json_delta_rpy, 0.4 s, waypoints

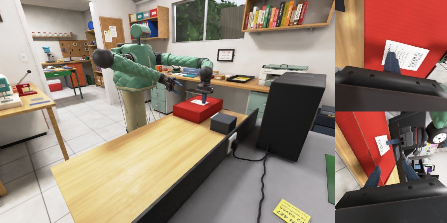R 688 -128 161, 95 0 -32, 32 0 95, 60. L 879 -86 92, 0 0 -100, -100 -1 0, 0. Base. Camera 1409 -1026 468, -63 67 -39, 73 68 -2

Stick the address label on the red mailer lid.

{"right": {"position": {"x": -4.3, "y": -45.1, "z": 21.5}, "rotation": {"roll": -0.4, "pitch": 5.5, "yaw": 0.0}}, "left": {"position": {"x": -0.1, "y": -0.3, "z": -4.7}, "rotation": {"roll": 0.0, "pitch": 0.1, "yaw": 0.0}}}
